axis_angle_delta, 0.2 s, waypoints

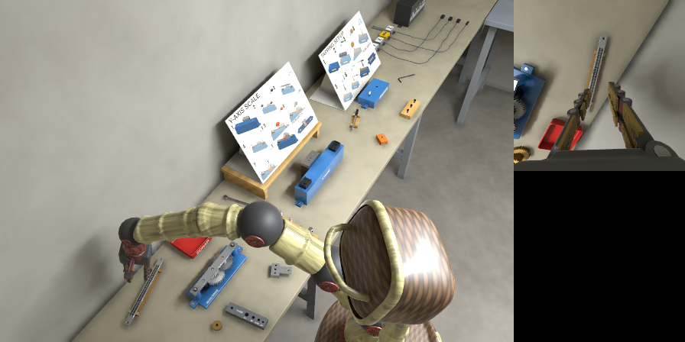R 770 201 131, 21 6 -97, 86 47 22, 37. Base. Camera -24 606 1472, 38 -55 -75, -86 -50 -7

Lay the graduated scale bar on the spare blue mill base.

position: 0.7 -0.2 -4.0; rotation: -0.07 0.58 -0.81 16.0
base: 0.0 0.0 0.0
